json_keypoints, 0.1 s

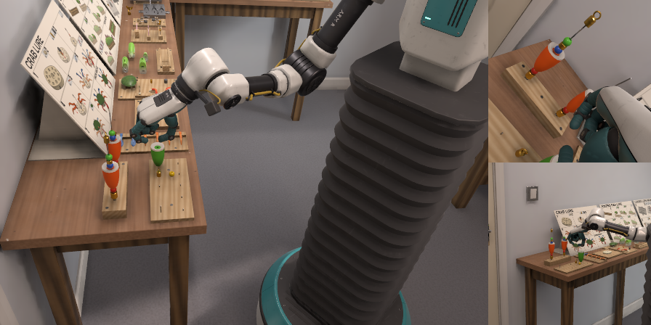R 492 -407 105, 4 -19 -98, 92 -37 11, 12, tips 18 28 107, 17 66 108, 7 43 74, -9 40 65, -22 39 59. Base. Camera 949 247 691, -61 -49 -62, -69 72 10
{"arm": {"points": [486.4, -384.8, 222.9, 476.9, -401.5, 103.4, 506.1, -413.1, 106.9], "thumb": [17.6, 27.8, 106.6], "index": [17.5, 65.8, 108.1], "middle": [6.6, 43.1, 74.1], "ring": [-9.5, 40.0, 65.4], "little": [-21.6, 38.9, 59.1]}, "base": [0.0, 0.0, 0.000]}

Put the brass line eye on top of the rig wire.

{"arm": {"points": [488.0, -368.0, 203.6, 477.2, -397.3, 86.6, 507.9, -404.6, 89.9], "thumb": [17.6, 27.7, 106.6], "index": [17.6, 66.4, 108.2], "middle": [6.6, 43.1, 74.2], "ring": [-9.5, 40.0, 65.0], "little": [-21.0, 38.9, 58.7]}, "base": [0.2, 0.1, 0.000]}
